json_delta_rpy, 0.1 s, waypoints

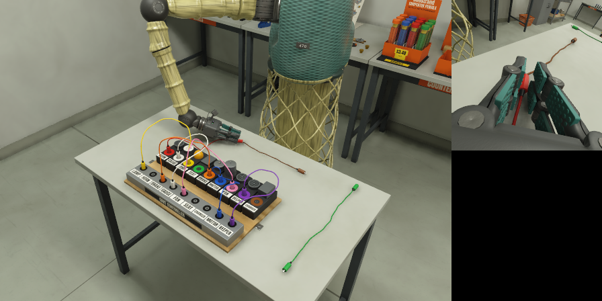R 487 -226 35, -13 94 -31, 99 14 0, 14. Base. Camera 1860 182 1034, -76 -25 -60, -31 95 -1

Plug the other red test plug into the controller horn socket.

{"arm": {"position": {"x": -0.3, "y": -0.1, "z": 42.1}, "rotation": {"roll": 0.1, "pitch": 0.2, "yaw": -0.4}, "grip": 0.00}, "base": {"forward": 0.1, "left": 0.0, "turn_left": 0.0}}
